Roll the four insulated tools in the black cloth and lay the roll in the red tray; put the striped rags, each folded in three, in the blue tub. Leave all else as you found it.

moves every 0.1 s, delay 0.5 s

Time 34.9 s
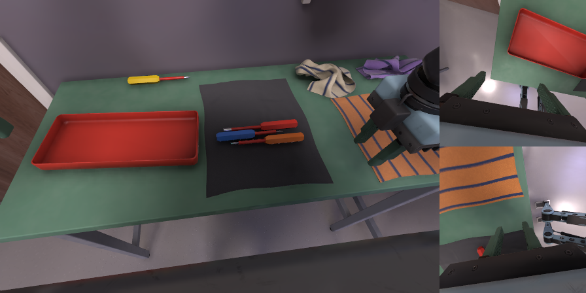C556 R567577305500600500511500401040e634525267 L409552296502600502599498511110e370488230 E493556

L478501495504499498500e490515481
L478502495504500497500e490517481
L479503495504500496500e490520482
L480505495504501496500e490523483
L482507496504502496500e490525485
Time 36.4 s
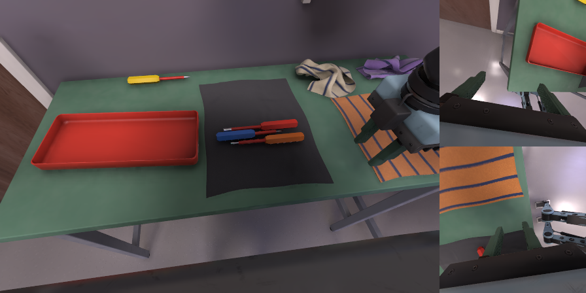C556 R567576305500600500511500401040e634525267 L384559293522595522597478500110e355519207 E493556

L522510520505516500500e501521528
L525507521505517501500e502515530
L528506520505518502500e504512532
L528502521505518503500e505508533
L529501520505518505500e507504535
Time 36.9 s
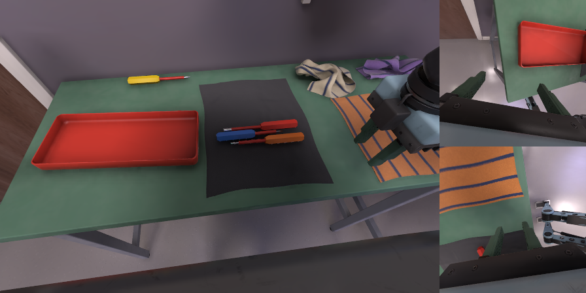C556 R567576305500600500511500401040e634524267 L390566300533591524593473474110e352536214 E493556

L529499519505518506500e508500534
L529497518505518507500e509497533
L527495517505518508500e511492534
L526494515505517509500e511488531
L524493514505516509500e512485529
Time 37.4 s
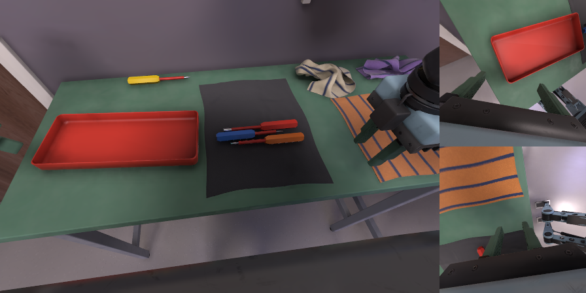C556 R567576305500600500511500401040e634524267 L404569311537591520580480443110e354544231 E493556

L522492513505516510500e512484526
L519492512505515511500e512482523
L517492510504513511500e513482522
L515491509504512510500e512480518
L513491508504511510500e511480515
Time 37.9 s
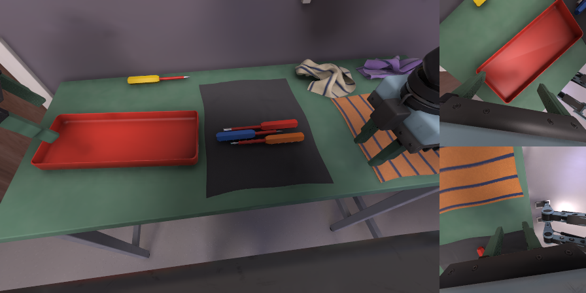C556 R567576305500600500511500401040e634524267 L419567319529594518558498418110e360541249 E493556

L510491508504510510500e512483515
L508493507503509510500e511484512
L507493506502507509500e510484510
L506493505502506508500e509485508
L505494503502505506500e506487504
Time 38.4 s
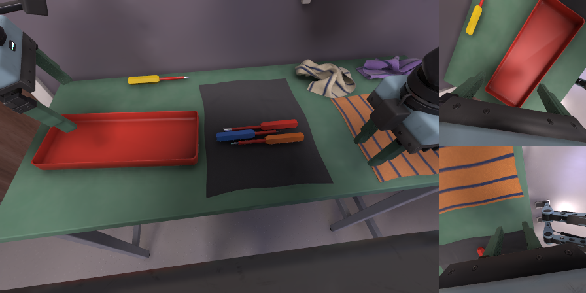C556 R567577305500600500511500401040e634524267 L428563325515597520534514407110e366532261 E493556

L503495503502504505500e506490504
L502496502501503504500e505491503
L501497502501503503500
hold
L500500500500500501500
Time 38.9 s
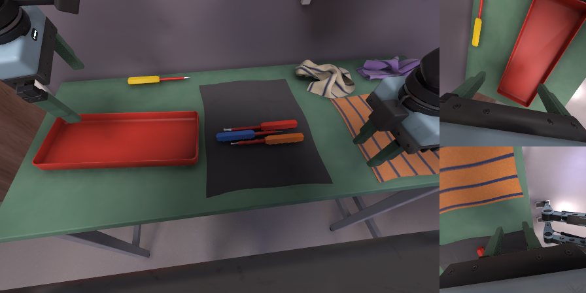C556 R567577305500600500511500401040e634524267 L432559328502597524517523404110e372523268 E493556

hold
hold
hold
L501503506500500500495
L501507513501500500482
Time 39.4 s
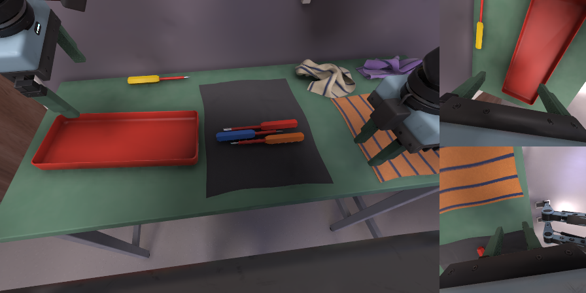C556 R567576305500600500511500401040e634524267 L433558329498597526511526404110e374519269 E493556

L502512524502500500500
L503515532502500500485
L503517536502500501500
L503518537503500501486e516505516
L503517538503500500500
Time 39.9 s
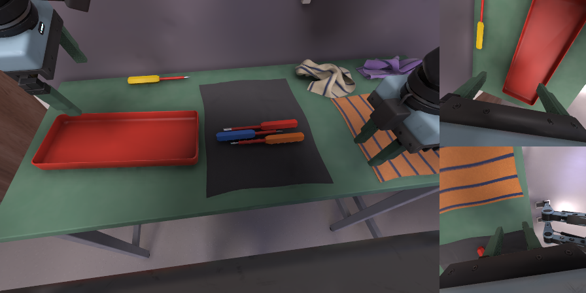C556 R567576305500600500511500401040e634524268 L434558331497597526511526404099e375519270 E493556

L503517538503500500488
L503519537503500500500
L503521536502500500495
L502523533
L501524529500500500500
